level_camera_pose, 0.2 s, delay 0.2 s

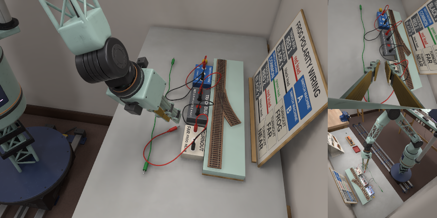R 24 650 585, 45 84 30, 85 -30 -44, 24. Base. Camera 1595, 0 73 69, 100 0 0
R506662396545584530585470456024 B500500500

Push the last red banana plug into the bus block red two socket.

R505666396553576536572482433024
